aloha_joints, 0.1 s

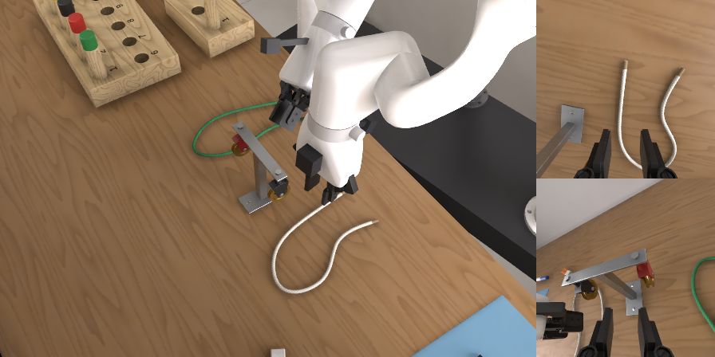R joints -3 -44 45 165 -30 0 100, 396 -80 134, 81 14 -57, -18 -87 -45, 26. L joints 61 -1 -26 122 1 55 -143, 444 53 98, 5 -6 -100, -3 100 -6, 31. Camera 909 467 916, -40 -47 -79, -74 68 -3
[1.072, -0.019, -0.453, 2.135, 0.013, 0.953, -2.502, 0.34, -0.047, -0.763, 0.777, 2.880, -0.518, 0.009, 1.744, 0.30]

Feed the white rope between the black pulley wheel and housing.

[1.069, 0.017, -0.448, 2.161, 0.032, 0.893, -2.608, 0.35, -0.047, -0.762, 0.776, 2.880, -0.518, 0.008, 1.743, 0.30]
